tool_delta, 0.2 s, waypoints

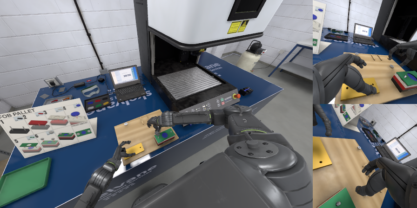R -22 619 354, 0 100 0, -76 0 65, 39, tips 13 14 105, 20 66 105, 5 66 105, -8 34 56, -18 33 50. L -147 622 223, 70 59 41, 51 -1 -86, 63, tips 13 -3 105, 20 -78 106, 5 -80 105, -8 -34 55, -17 -33 50. Base. Head -26 47. Camera 723, 0 73 68, 100 0 0

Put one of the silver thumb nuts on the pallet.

R518551507500500497493t500507499i500495500m500495500r500500499l500500499 L519504548498501502508t500506499i500497500m500498500r500500501l500500500 B500500500
